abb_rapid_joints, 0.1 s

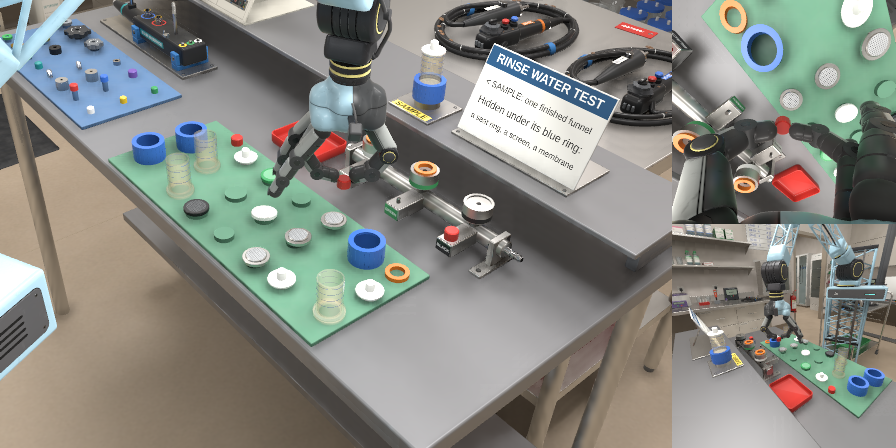R joints 35 46 24 101 -27 39 -113, 706 -198 943, 0 1 -100, -46 89 1, 14, tips 0 -21 158, 30 105 172, 0 16 160, -30 100 173. Torso joints 597. Camera -231 -595 1626, 73 32 -60, 42 -91 4
MoveAbsJ [35.1,46.1,24.4,101.1,-27.5,39.2,-112.9], vmax, fine, tool0;
g_MoveTo 13.8;
Set_thumb [0.0,-20.8,158.4];
Set_index [30.3,105.3,171.7];
Set_middle [0.0,16.4,160.1];
Set_ring [-30.3,99.8,173.4];
Set_torso [596.7];

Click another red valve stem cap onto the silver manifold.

MoveAbsJ [34.7,48.6,21.0,94.1,-23.8,41.7,-105.1], vmax, fine, tool0;
g_MoveTo 0.0;
Set_thumb [0.0,-17.8,156.7];
Set_index [30.3,105.5,171.5];
Set_middle [0.0,11.3,157.9];
Set_ring [-30.3,99.9,173.3];
